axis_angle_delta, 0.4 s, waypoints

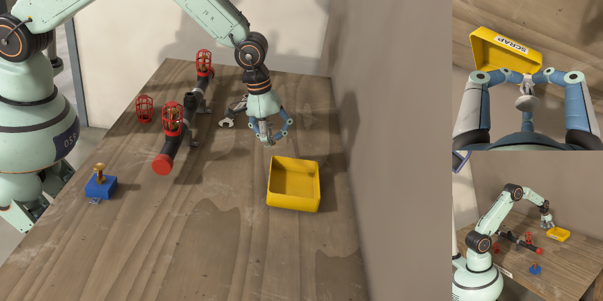R 652 -28 911, 31 -2 -95, 10 99 1, 17, tips 0 -17 132, 14 8 132, -15 8 133. Base. Camera 639 -943 1471, -10 83 -55, 99 16 7

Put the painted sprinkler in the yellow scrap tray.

position: 6.5 -5.0 -4.0; rotation: 0.25 0.21 -0.94 25.0; gripper: 0.3; thumb: 0.0 0.6 -0.3; index: -0.9 -0.3 -0.4; middle: 0.9 -0.5 -0.5
